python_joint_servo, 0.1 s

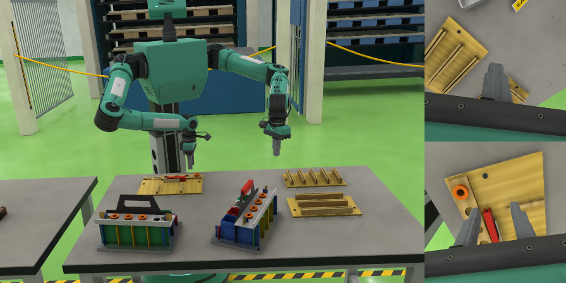R joints 69 31 -108 121 -121 76 42, 379 -84 106, 0 -1 -100, 82 -57 1, 43. L joints 79 20 -85 61 81 -85 -45, 741 135 230, -1 -2 -100, -100 -7 1, 0. Torso joints 838. Base. Camera 1870 -774 815, -83 45 -34, 49 87 -5
right.servo_j([1.211, 0.536, -1.893, 2.105, -2.117, 1.329, 0.730])
right.gripper.move(0.043)
left.servo_j([1.373, 0.347, -1.490, 1.068, 1.417, -1.480, -0.785])
left.gripper.move(0.000)
torso.move(0.838)
base.move(0.000, 0.000, 0.000)

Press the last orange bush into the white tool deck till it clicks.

right.servo_j([1.149, 0.448, -1.909, 2.087, -2.179, 1.350, 0.810])
